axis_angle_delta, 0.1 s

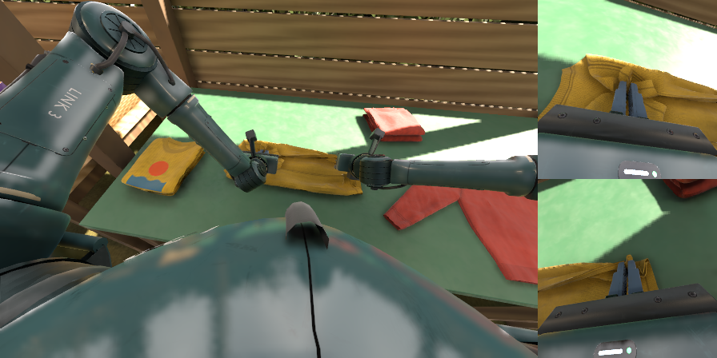R 540 -187 24, 75 0 -66, -1 -100 -1, 5. L 526 92 24, 86 0 -51, -1 -100 -1, 7. Base. Head 9 54. Camera 101 11 475, 58 9 -81, 15 -99 0

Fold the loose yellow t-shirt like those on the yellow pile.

right position: 0.0 0.0 0.0; rotation: -0.47 0.85 -0.22 0.1; gripper: 0.7
left position: -0.2 0.1 -0.1; rotation: -0.13 0.88 -0.45 1.1; gripper: 0.8
base: 0.0 0.0 0.0
head: -0.1 -0.1
